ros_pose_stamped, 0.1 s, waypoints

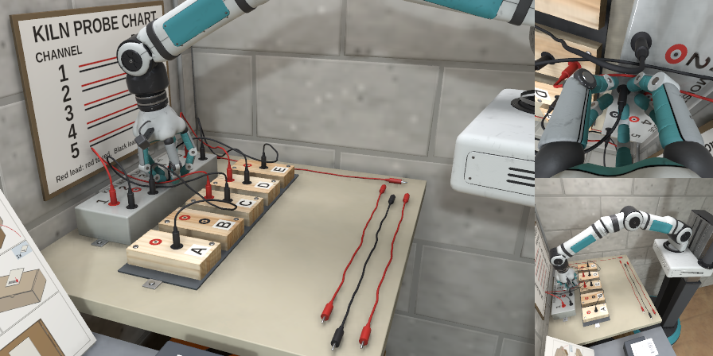R 741 131 76, -4 -16 -99, 89 -46 4, 34, tips 0 -25 146, 20 -6 145, 14 20 146, -15 20 146, -23 -8 146. Base. Camera 34 858 468, 50 -78 -38, -84 -54 0
pose: {position: {x: 0.7413, y: 0.1307, z: 0.0760}, orientation: {x: 0.852, y: 0.517, z: -0.059, w: 0.058}}
gripper: {position: 0.0336}
thumb: {thumb_x: 0.0000, thumb_y: -0.0254, thumb_z: 0.1461}
index: {index_x: 0.0199, index_y: -0.0065, index_z: 0.1450}
middle: {middle_x: 0.0142, middle_y: 0.0197, middle_z: 0.1458}
ring: {ring_x: -0.0147, ring_y: 0.0199, ring_z: 0.1464}
little: {little_x: -0.0234, little_y: -0.0078, little_z: 0.1462}
base: {forward: 0.0000, left: 0.0000, turn_left: 0.000}

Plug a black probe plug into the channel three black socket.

pose: {position: {x: 0.7413, y: 0.1307, z: 0.1160}, orientation: {x: 0.852, y: 0.517, z: -0.059, w: 0.058}}
gripper: {position: 0.0348}
thumb: {thumb_x: 0.0000, thumb_y: -0.0251, thumb_z: 0.1466}
index: {index_x: 0.0238, index_y: -0.0079, index_z: 0.1468}
middle: {middle_x: 0.0153, middle_y: 0.0205, middle_z: 0.1469}
ring: {ring_x: -0.0151, ring_y: 0.0210, ring_z: 0.1465}
little: {little_x: -0.0249, little_y: -0.0079, little_z: 0.1468}
base: {forward: -0.0005, left: 0.0004, turn_left: 0.000}
